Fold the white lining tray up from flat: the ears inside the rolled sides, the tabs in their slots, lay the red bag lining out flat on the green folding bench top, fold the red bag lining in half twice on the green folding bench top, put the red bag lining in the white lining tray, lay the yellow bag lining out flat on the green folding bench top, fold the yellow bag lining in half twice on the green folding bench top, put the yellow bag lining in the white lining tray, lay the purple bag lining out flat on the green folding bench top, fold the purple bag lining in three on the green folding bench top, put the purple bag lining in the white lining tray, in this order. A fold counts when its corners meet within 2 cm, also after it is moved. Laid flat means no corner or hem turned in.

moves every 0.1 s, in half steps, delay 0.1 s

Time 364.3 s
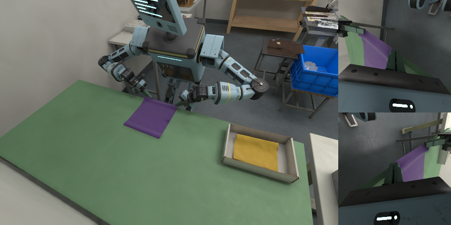C547 R461682457566570471563428471002e371652528 L504681436435570530564572471002e617644424

R490480490518522478500 L498478486528478501500e513486505
R488466481529534461500 L492464477549466503500e511486506
R484452471541542447500e494486522 L487452468566458503500e511490503
R480442464550546439500 L483444458576456502500
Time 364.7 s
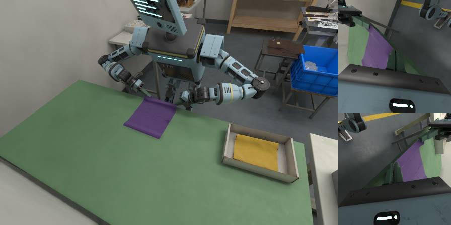C547 R459675453576557468534424445002e370651531 L501673432426557536564576511002e619642425

R476440457553544439500 L479442451581458498500
R472440450556542437500 L476440446585460497500
R468438442558538437500 L472438438585462494500
R464438435563534438500e504502475 L468438428585468491500
